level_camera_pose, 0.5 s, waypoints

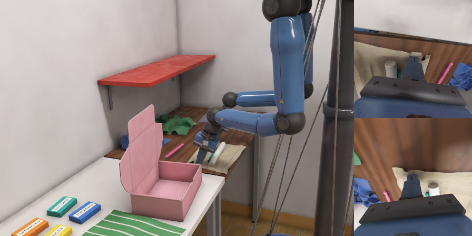R 160 619 1539, -31 94 14, 85 34 -40, 2. L 68 619 1307, -31 94 14, -85 -34 40, 2. Base. Camera 642, -1 31 95, 100 5 0
R540655635469594514585534460002 L517655577469594514415466540002 B500500500

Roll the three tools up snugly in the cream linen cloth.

R540655635469594514585534460020 L517655577469594514415466540020
